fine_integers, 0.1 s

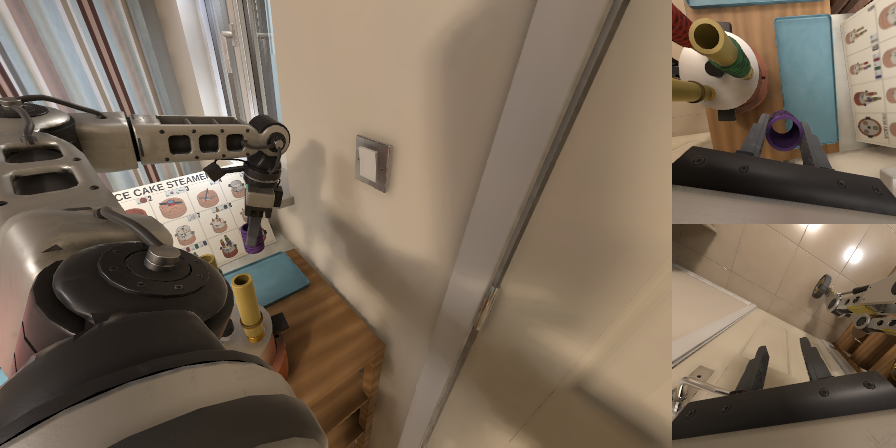R 210 -431 284, 0 0 -100, -66 75 0, 44. L 212 559 259, -28 10 -95, 32 95 1, 41. Base. Head 55 33. Camera 91 73 582, 48 69 -54, 82 -57 0
21047,-43106,28356,11067,-29358,-31,4421,21232,55905,25919,-4651,-28048,-839,4071,0,0,0,9594,5681

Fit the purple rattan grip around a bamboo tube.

21042,-43113,28363,11068,-29364,-36,4421,18963,51551,29493,-1083,-28412,-123,3073,-16,-4,1,9590,5680
